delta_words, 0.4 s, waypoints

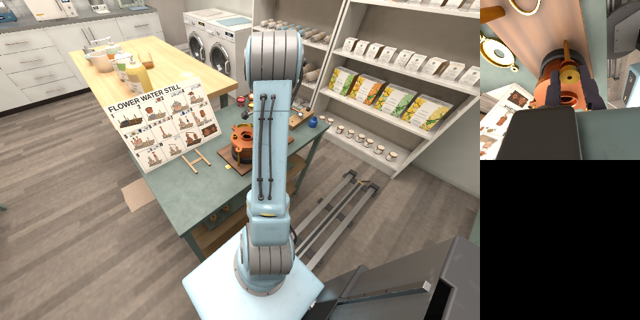R 106 503 630, 0 100 0, 49 0 -87, 27. Base. Camera 643, 0 75 66, 100 0 0

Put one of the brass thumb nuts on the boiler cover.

R right 11 down 1 away 2 cw 52 close 27 B500500500
